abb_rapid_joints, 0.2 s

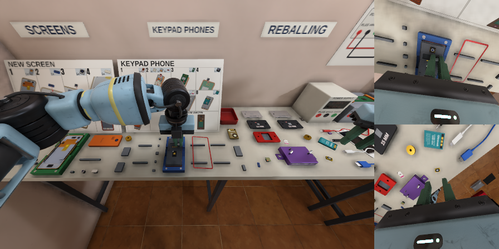R joints 137 81 -99 95 -87 97 -136, 455 -530 953, 1 0 -100, -49 -87 0, 28. L joints 120 17 -91 92 -90 90 -104, 507 33 888, 0 0 -100, 1 -100 0, 8. Torso joints 366. Base. Head 0 44. Camera 211 0 1271, 72 0 -69, 0 -100 0
T_ROB_R: MoveAbsJ [137.3,80.8,-98.9,95.0,-86.6,97.5,-136.5], vmax, fine, tool0;
T_ROB_R: g_MoveTo 28.0;
T_ROB_L: MoveAbsJ [120.3,17.1,-90.7,92.1,-89.8,89.6,-104.5], vmax, fine, tool0;
T_ROB_L: g_MoveTo 8.2;
Set_torso [366.3];
Set_base [0.0,0.0,0.0];
Set_head [-0.1,44.0];

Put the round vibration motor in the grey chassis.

T_ROB_R: MoveAbsJ [136.2,80.8,-99.2,94.0,-87.0,96.1,-135.5], vmax, fine, tool0;
T_ROB_L: g_MoveTo 23.2;
Set_base [0.1,0.0,0.0];
Set_head [-0.2,44.0];
